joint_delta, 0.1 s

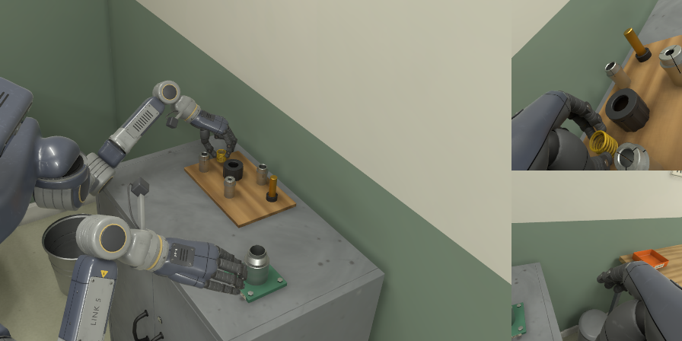R joints 29 93 -40 106 67 -97 74, 474 -38 277, 17 50 -85, 98 -2 18, 96, tips 15 -12 123, 21 106 124, 4 106 125, -13 107 122, -28 104 102. L joints 95 63 -36 70 74 -84 -44, 361 665 55, 24 4 -97, -97 -5 -24, 23, tips 15 -28 124, 23 -66 125, 6 -65 125, -10 -41 58, -21 -40 53. Torso joints 494. Base. Camera 630 -848 1079, -9 81 -58, 99 15 6

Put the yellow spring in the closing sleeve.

R500500500500500500499500 L483533512518524457518485t501489497i499506499m500505499r500500499l500499498 B500500500
